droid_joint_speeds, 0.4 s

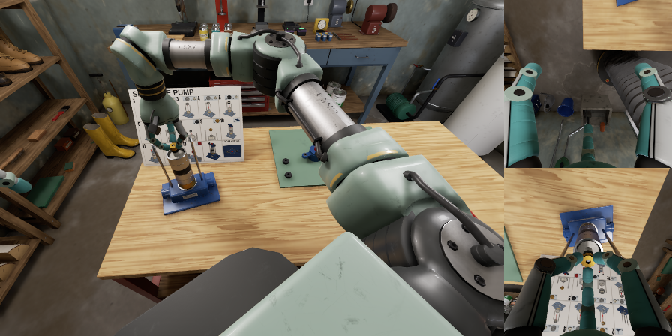R joints 99 20 -96 73 -117 109 162, 588 -111 250, 0 0 -100, 81 59 0, 19, tips 0 -18 147, 15 9 147, -16 9 147. L joints 119 44 -93 106 -109 125 -70, 438 216 395, 0 0 -100, 0 -100 0, 142, tips 0 82 147, 71 -41 147, -71 -41 147. Torso joints 426. Base. Head -35 48. Camera 91 -44 640, 55 -38 -74, -57 -82 0

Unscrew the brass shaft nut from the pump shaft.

[0.08, -0.01, -0.15, -0.01, 0.18, -0.14, -1.56, 1.00, 0.000, 0.008, -0.002, -0.009, -0.005, -0.004, 0.011, -0.006, -0.004, 0.00, 0.00, 0.00, 0.00, 0.00, 0.00, 0.00, 0.00, 0.000, 0.000, 0.000, 0.000, 0.000, 0.000, 0.000, 0.000, 0.000, 0.000, 0.000, 0.000, 0.000, 0.00, 0.00]
